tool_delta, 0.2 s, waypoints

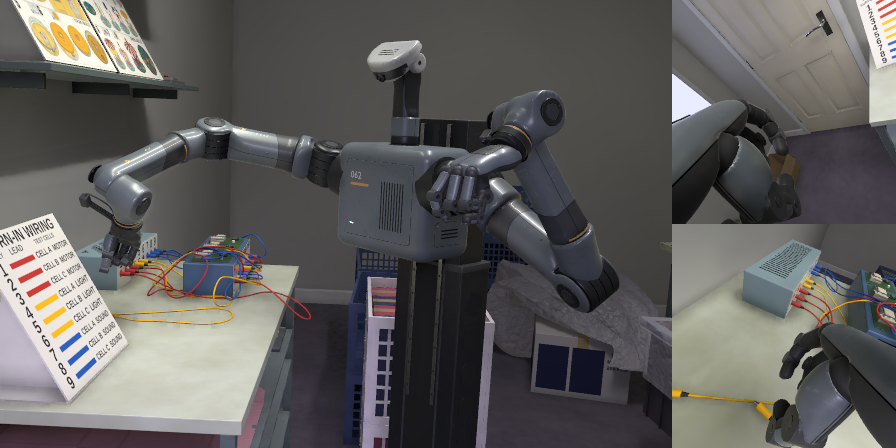R -502 376 1554, -34 94 -6, 0 6 100, 12, tips 17 26 108, 26 65 109, 6 44 75, -13 40 67. L 191 161 1060, -17 98 -11, 80 20 56, 10, tips 18 -28 107, 26 -65 109, 6 -44 75, -13 -40 67. Base. Camera 1307, 1 16 99, 100 -4 0

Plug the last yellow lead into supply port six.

R551492531500501501499t500500499i500500500m500501500r500500499 L500499500500500500499t500500499i500500500m500500501r500499500 B500500501
